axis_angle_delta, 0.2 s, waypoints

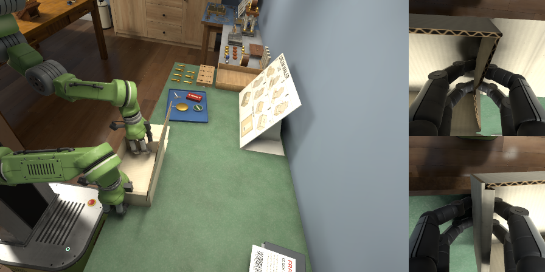R 496 -120 834, -1 17 -99, -4 99 17, 3, tips 18 -12 143, 18 7 142, -18 7 142, -18 -12 143. L 509 94 844, 20 0 -98, -6 100 -1, 0, tips 18 5 145, 18 -7 145, -18 -6 144, -18 6 145. Base. Camera 715 -446 1495, 1 71 -70, 99 10 12

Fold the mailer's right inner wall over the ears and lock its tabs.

right position: 0.0 0.0 -0.6; rotation: 0.96 0.05 0.29 1.4; gripper: 0.0; thumb: 0.0 2.4 -1.5; index: 0.0 -3.7 -2.9; middle: 0.0 -3.5 -2.7; ring: 0.0 3.9 -2.6
left position: 0.0 0.0 -0.1; rotation: -0.01 -1.00 0.09 0.5; thumb: 0.1 -2.9 -2.0; index: 0.0 4.3 -3.3; middle: 0.0 4.2 -3.5; ring: 0.0 -4.4 -3.7
base: 0.0 0.0 0.0
